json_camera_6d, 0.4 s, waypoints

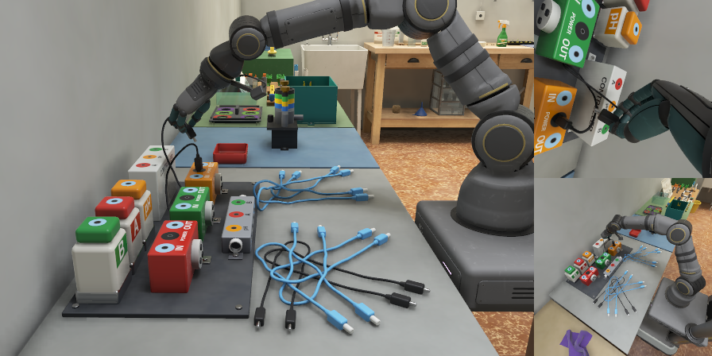R -157 -106 1002, -25 47 84, -78 42 -46, 7, tips 12 30 104, 18 51 105, 4 48 105. Base. Camera 415, 0 -94 -33
{"arm": {"position": [-0.157, -0.106, 1.002], "rotation": [0.572, 0.775, -0.268, -0.782, 0.417, -0.463], "gripper": 0.007, "thumb": [0.012, 0.030, 0.104], "index": [0.018, 0.051, 0.105], "middle": [0.004, 0.048, 0.105]}, "base": [0.000, 0.000, 0.000]}

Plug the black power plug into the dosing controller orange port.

{"arm": {"position": [-0.225, -0.109, 1.004], "rotation": [0.279, 0.953, -0.117, -0.922, 0.232, -0.311], "gripper": 0.000, "thumb": [0.014, 0.045, 0.098], "index": [0.017, 0.040, 0.102], "middle": [0.003, 0.045, 0.104]}, "base": [0.000, 0.000, 0.000]}
